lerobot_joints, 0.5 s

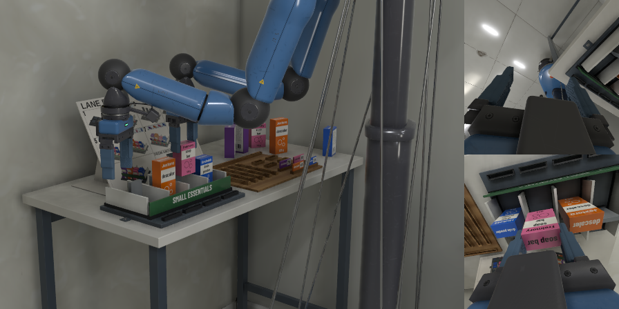R joints -29 10 97 0 -107 -128, 446 -17 152, 0 0 -100, 41 91 0, 57. L joints 15 13 97 0 -110 -15, 495 328 175, 0 0 -100, 0 -100 0, 94. Torso joints 832. Base. Camera -195 1865 640, 25 -94 -25, -97 -26 0
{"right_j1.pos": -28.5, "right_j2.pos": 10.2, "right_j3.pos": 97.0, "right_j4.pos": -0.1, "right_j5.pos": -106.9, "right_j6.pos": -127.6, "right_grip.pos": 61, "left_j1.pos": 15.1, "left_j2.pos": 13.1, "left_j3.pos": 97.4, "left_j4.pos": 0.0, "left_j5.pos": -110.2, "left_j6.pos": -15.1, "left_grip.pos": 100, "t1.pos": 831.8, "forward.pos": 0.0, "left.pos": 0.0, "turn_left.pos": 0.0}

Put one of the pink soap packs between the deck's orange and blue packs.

{"right_j1.pos": -28.4, "right_j2.pos": 10.1, "right_j3.pos": 94.6, "right_j4.pos": -0.1, "right_j5.pos": -104.8, "right_j6.pos": -127.5, "right_grip.pos": 51, "left_j1.pos": 15.1, "left_j2.pos": 13.1, "left_j3.pos": 97.4, "left_j4.pos": 0.0, "left_j5.pos": -110.2, "left_j6.pos": -15.1, "left_grip.pos": 100, "t1.pos": 831.8, "forward.pos": 0.0, "left.pos": 0.0, "turn_left.pos": 0.0}
